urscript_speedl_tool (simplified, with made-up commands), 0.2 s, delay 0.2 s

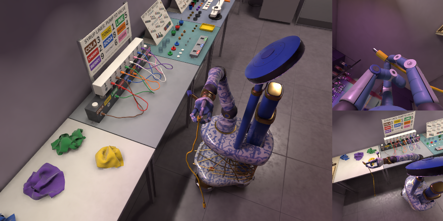R 129 783 659, -31 -23 -92, -8 97 -22, 17, tips 0 28 100, 10 4 147, -9 4 147. Base. Camera 2169, -1 74 67, 100 1 0

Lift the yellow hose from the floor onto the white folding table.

speedl(in_tool([0.001, -0.097, 0.024, 0.00, 0.00, 0.00]), a=5)
rq_move(252)
set_thumb([0.000, 0.000, 0.000])
set_index([0.000, 0.000, 0.000])
set_middle([0.000, 0.000, 0.000])
set_base([0.000, 0.000, 0.00])
